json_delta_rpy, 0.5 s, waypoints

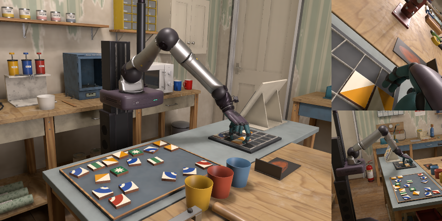R 625 195 892, 6 -6 -100, 100 -2 6, 54, tips 15 12 124, 24 81 125, 7 81 125, -10 41 66, -22 39 59. Base. Camera 1239 -850 1311, -71 66 -24, 68 73 3

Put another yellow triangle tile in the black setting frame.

{"arm": {"position": {"x": -15.6, "y": -94.6, "z": 28.7}, "rotation": {"roll": 0.1, "pitch": 0.4, "yaw": -12.0}, "thumb": {"thumb_x": 0.2, "thumb_y": 0.2, "thumb_z": 0.0}, "index": {"index_x": 0.0, "index_y": 0.2, "index_z": 0.0}, "middle": {"middle_x": 0.0, "middle_y": 0.2, "middle_z": 0.0}, "ring": {"ring_x": 0.0, "ring_y": -0.7, "ring_z": 0.2}, "little": {"little_x": 0.5, "little_y": 0.0, "little_z": -0.6}}}
